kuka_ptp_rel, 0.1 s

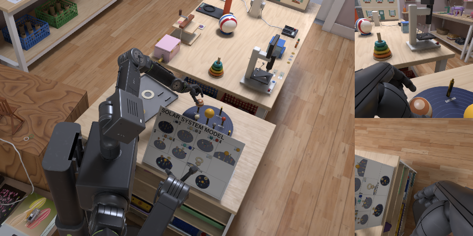R joints -14 119 60 133 -32 67 -62, 271 -84 458, -30 83 -47, 54 -26 -80, 81, tips 13 -10 103, 18 89 104, 3 90 105, -11 90 102, -24 88 86. L joints 26 105 -73 89 129 6 36, 402 653 122, 58 -28 -76, -43 -90 0, 28, tips 13 -11 105, 13 -67 106, 6 -37 62, -8 -34 56, -18 -33 50. Torso joints 714. Base. Camera 207 -700 1444, 5 67 -74, 99 4 10

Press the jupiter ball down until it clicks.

L: PTP_REL {A1 0.23, A2 0.11, A3 -0.14, A4 0.04, A5 -0.09, A6 -0.12, A7 0.07}
L: GRIP(22.5)
L: SET_index({index_x 0.0, index_y 1.3, index_z 0.0})
